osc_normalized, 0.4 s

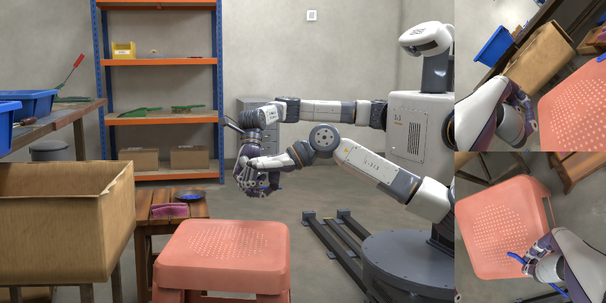R 645 12 562, -2 91 -42, 37 -39 -84, 0, tips 14 40 125, 21 55 126, 4 54 126, -13 51 122, -28 51 109. L 705 183 585, 42 -2 -91, -85 34 -40, 0, tips 18 -41 105, 19 -53 109, 7 -44 65, -10 -42 58, -21 -41 53. Camera 999 1101 898, -25 -95 -20, -97 26 -1

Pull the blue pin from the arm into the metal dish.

[-0.060, -0.411, 0.000, 0.000, 0.000, -0.164, 1.00, 0.000, 0.000, 0.000, 0.000, 0.000, 0.000, 0.000, 0.000, 0.000, 0.000, 0.000, 0.000, 0.000, 0.000, 0.000, 0.042, -0.467, 0.000, 0.000, 0.000, -0.164, 1.00, 0.000, 0.000, 0.000, 0.000, 0.000, 0.000, 0.000, -0.006, -0.005, 0.000, 0.000, 0.000, 0.000, 0.000, 0.000]
